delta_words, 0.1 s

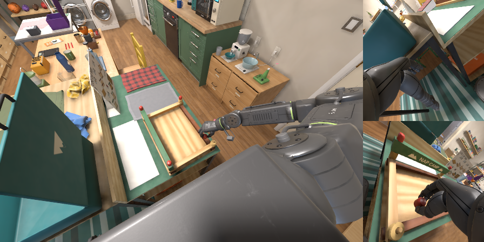R 130 631 332, -4 100 1, -98 -4 18, 16, tips 13 24 104, 20 53 105, 5 52 105, -9 36 47, -18 35 43. L -325 717 -142, 0 100 0, 47 0 -88, 81, tips 13 10 103, 18 -89 104, 3 -90 105, -11 -90 102, -24 -88 86. Base. Camera 1602, 0 83 56, 100 0 0

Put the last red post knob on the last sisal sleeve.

R right 41 down 1 near 8 tipright 1 close 15t501513496i499492498m500494498r500500500l500500500 L right 0 B500500500
